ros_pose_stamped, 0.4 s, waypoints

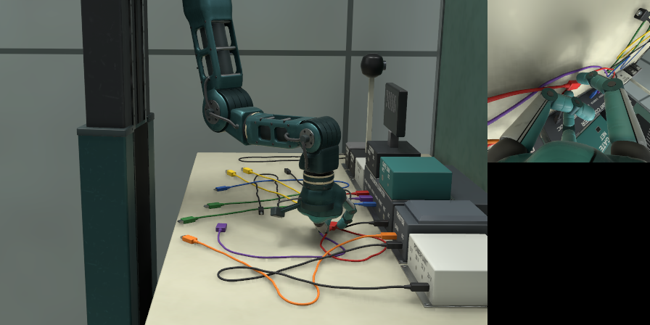R 375 -118 11, 16 67 -73, 17 70 69, 34, tips 0 30 106, 20 12 152, -20 11 152. Base. Camera 393 -1528 480, -14 96 -23, 99 14 1
pose: {position: {x: 0.3750, y: -0.1179, z: 0.0113}, orientation: {x: 0.112, y: 0.922, z: 0.368, w: 0.044}}
gripper: {position: 0.0338}
thumb: {thumb_x: 0.0000, thumb_y: 0.0297, thumb_z: 0.1065}
index: {index_x: 0.0201, index_y: 0.0116, index_z: 0.1525}
middle: {middle_x: -0.0196, middle_y: 0.0113, middle_z: 0.1521}
base: {forward: 0.0000, left: 0.0000, turn_left: 0.000}

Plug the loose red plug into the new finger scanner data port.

pose: {position: {x: 0.3750, y: -0.1180, z: 0.0107}, orientation: {x: 0.112, y: 0.923, z: 0.367, w: 0.044}}
gripper: {position: 0.0218}
thumb: {thumb_x: 0.0000, thumb_y: 0.0298, thumb_z: 0.1063}
index: {index_x: 0.0087, index_y: 0.0051, index_z: 0.1495}
middle: {middle_x: -0.0086, middle_y: 0.0048, middle_z: 0.1491}
base: {forward: -0.0001, left: 0.0000, turn_left: -0.001}
